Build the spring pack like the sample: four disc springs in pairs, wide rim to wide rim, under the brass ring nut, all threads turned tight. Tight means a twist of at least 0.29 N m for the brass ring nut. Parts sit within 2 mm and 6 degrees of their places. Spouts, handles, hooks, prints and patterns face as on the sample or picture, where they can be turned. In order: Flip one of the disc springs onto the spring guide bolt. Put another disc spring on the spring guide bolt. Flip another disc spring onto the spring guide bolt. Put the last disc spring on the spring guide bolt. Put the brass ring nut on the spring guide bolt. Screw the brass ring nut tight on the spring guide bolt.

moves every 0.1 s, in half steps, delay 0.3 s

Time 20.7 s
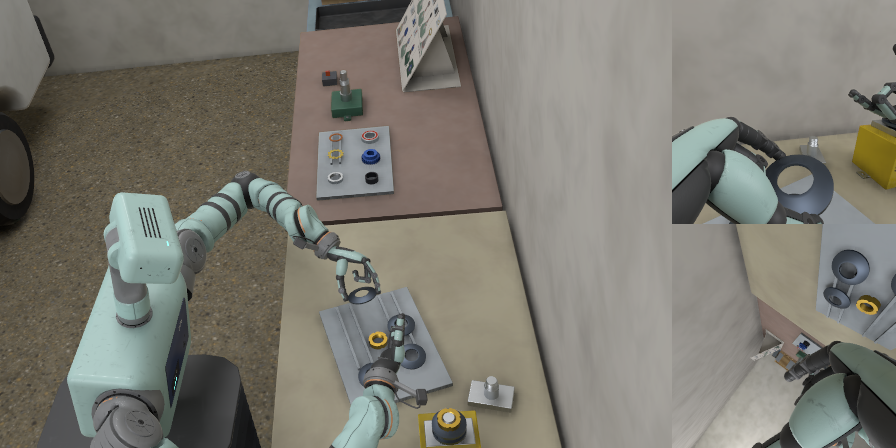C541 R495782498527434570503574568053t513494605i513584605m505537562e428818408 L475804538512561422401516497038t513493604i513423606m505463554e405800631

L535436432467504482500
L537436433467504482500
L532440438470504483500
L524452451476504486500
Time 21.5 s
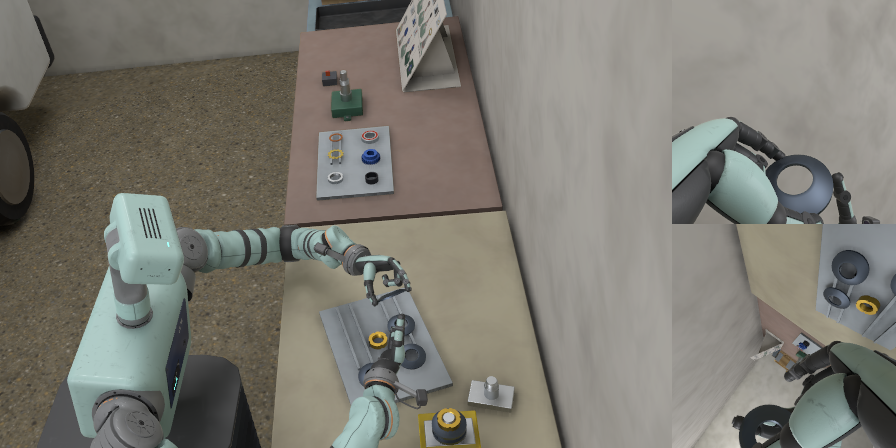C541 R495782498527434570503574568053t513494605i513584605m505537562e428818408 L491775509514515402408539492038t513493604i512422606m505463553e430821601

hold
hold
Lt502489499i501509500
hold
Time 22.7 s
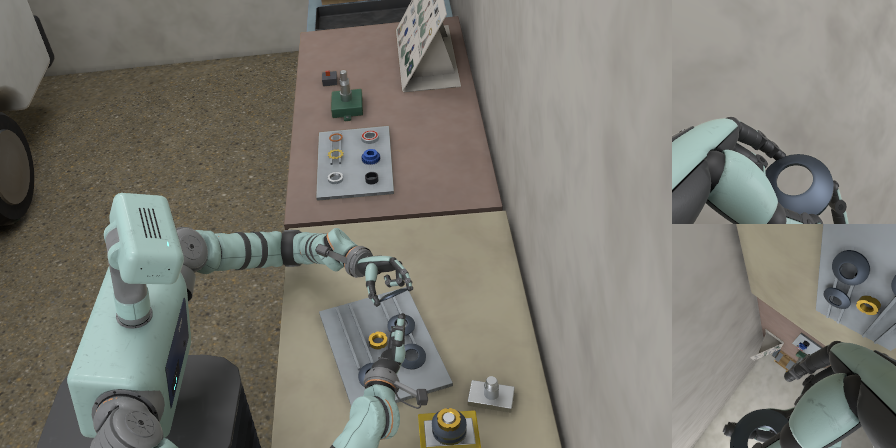C541 R495781499527434570503574568053t513494605i513584605m505537562e428818408 L492774508515513402409540491038t513493604i513423606m505463553e431822598

R487476523
R487480518
R491488509
hold
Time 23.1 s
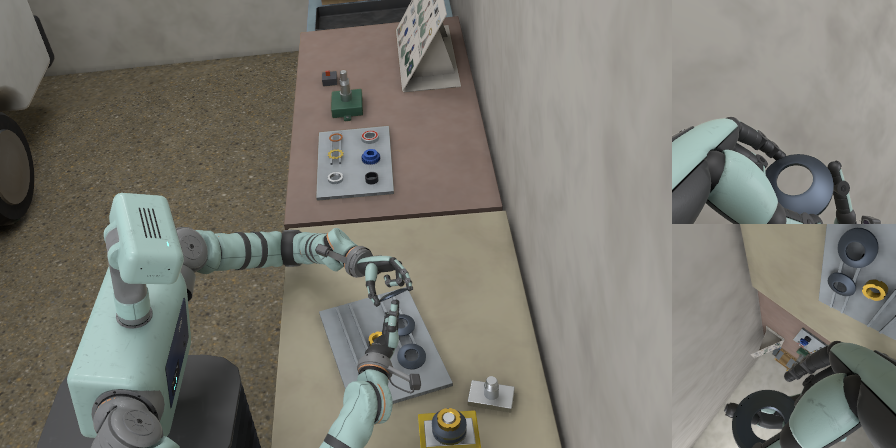C541 R493776504527434570503574568053t513494605i513584605m505537562e430813408 L492774508515513402409540491038t513493604i513423606m505463553e431822598

hold
Rt500503500i500497500
Rt500508500i500491500
Rt500512500i500488500
Rt500511500i500490500
Rt500502500i500497500
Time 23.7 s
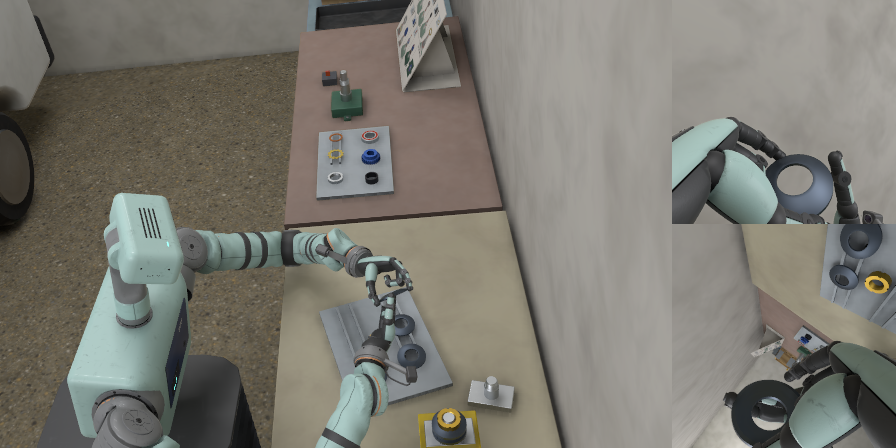C541 R492774505527434570503574567052t513495605i513583605m505537562e431811409 L492774508515513402409540491038t513493604i513423606m505463553e431822598

Rt500505500i500494500m500500498
Rt500509500i500490500m500500497
hold
Rt500512500i500488500m500500497
Ri501488500
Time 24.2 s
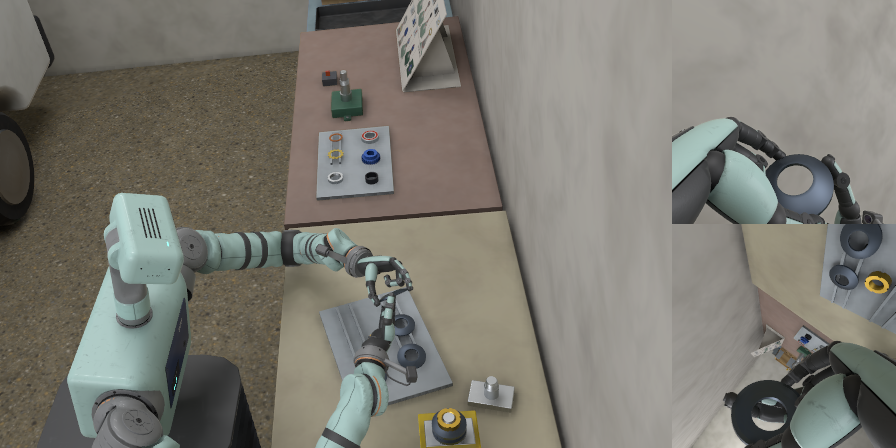C541 R492774505527434571503574567040t513503605i513574605m505537561e431811409 L492774508515513402409540491038t513493604i513423606m505463553e431822598

Rm500500497
Lt501493500i500507501
Lt500498500i500502500
Rm500500498 L497496501t500501500i500499500
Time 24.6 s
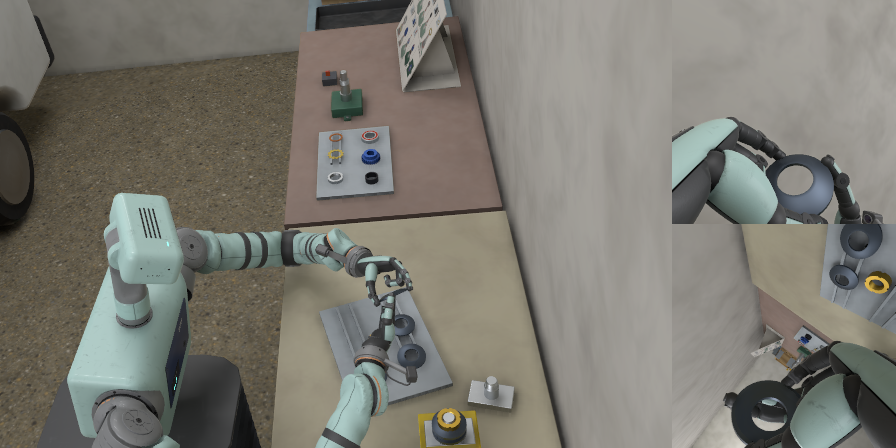C541 R492774505527434570503574568039t513504605i513573605m506537558e431811409 L492774508515513402409540491038t513493604i513423606m505463553e431822598

Lt500501500i500499500
Lt500502500i500498500
Rm500500498 Lt500502500i500498500
Lt500507500i500495500m500500501
Lt500508500m500501505
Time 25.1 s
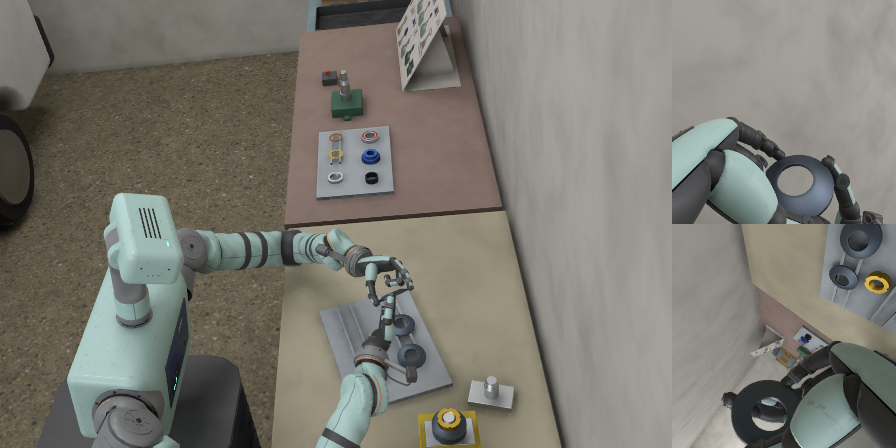C541 R492774505527434571503574567039t513504605i513573605m506537555e431811409 L492774508515513402409540491040t513495604i513421605m505463553e431822598

Li500499500m500501506
Li500502500m500501506
Lm500500504
Lm500500503
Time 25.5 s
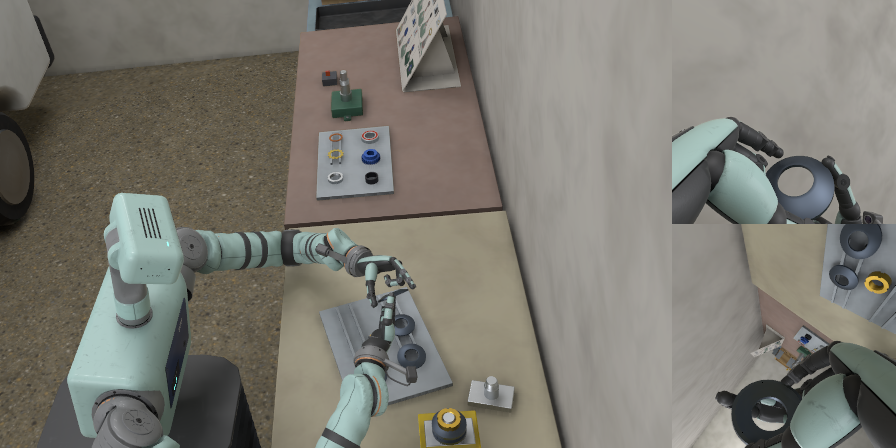C541 R492774505527434571503574567039t513504605i513573605m506537553e431811409 L492774508515513402409540491049t513501604i512416605m505463555e431822598

R498496499 L496494503
R502502492498500499500 L490482515
R507512486496500498500 L483474530502500501500
R514516485487500494500 L485496544510496507500
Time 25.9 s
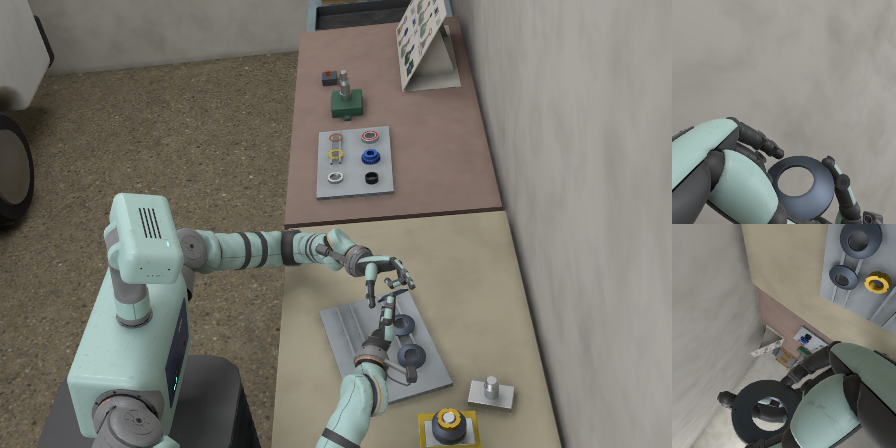C541 R492774505527434571503574567039t513504605i513573605m506537553e431811409 L492774508515513402409540491050t513504604i513418605m505464561e431822598

R520518487477500489500 L491528551519492511500
R522518491469500485500 L497552552526492515500
R524516492468500484500 L502568550529492518500
R524516492468500484500 L503574548531490519500
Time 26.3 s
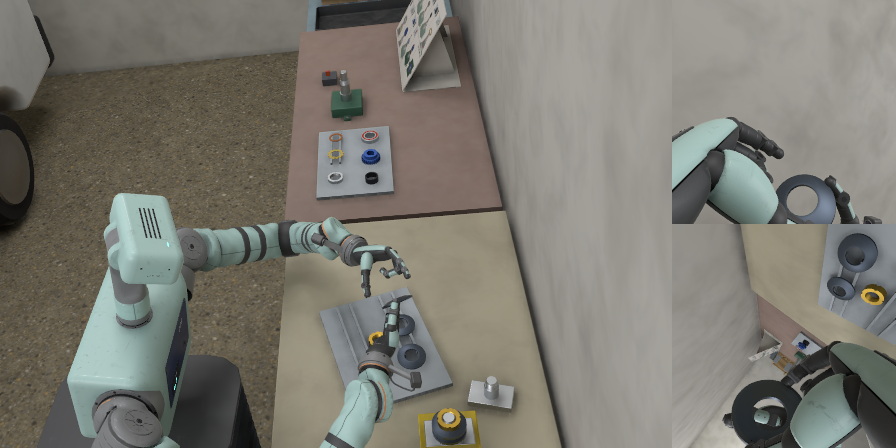C541 R494777503525437574505577564039t513504605i513573605m506537553e431812408 L490772514516517403408538491050t513504604i513418605m505464562e429818605

R524516492468500484500 L503574548532490520500
R522516491466500483500 L504574546531490519500
R522516491467500482500 L504574546532490517500
R523516493468500483500 L504574546533490518500
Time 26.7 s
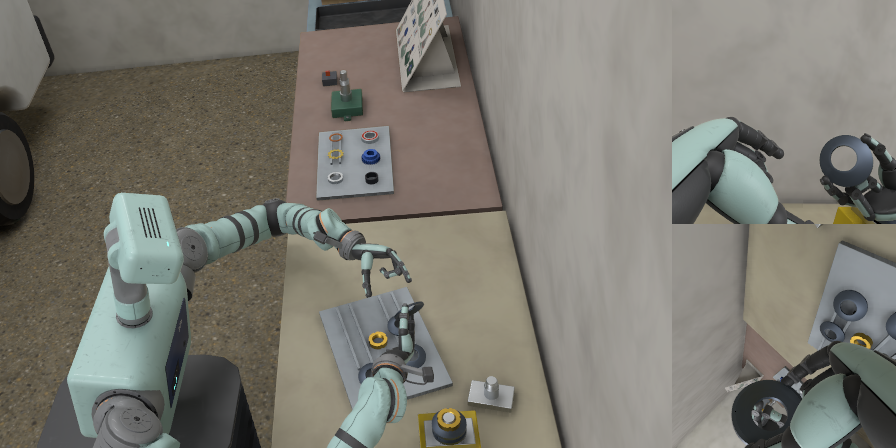C541 R499783502518454587514589544039t513504605i513573605m506537553e433805408 L490787526519539410404528492050t513504604i513418605m505464562e421811618

R523518493468500484500 L504574546532488520500
R524516492468500484500 L504574546531488519500
R521514493468500484500 L504572546531490519500
R521516493468500484500 L504558538526492515500
